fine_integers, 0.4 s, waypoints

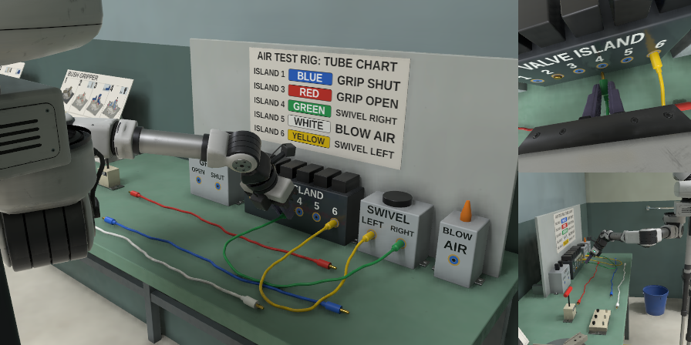R 808 102 67, 62 6 -78, 7 -100 -2, 14. Base. Camera 16 -583 521, 68 66 -33, 69 -72 -1
80815,10231,6739,-29254,-891,-10297,1370,0,0,0

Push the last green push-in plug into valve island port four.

81048,10391,5885,-29242,-962,-10304,0,-7,0,1
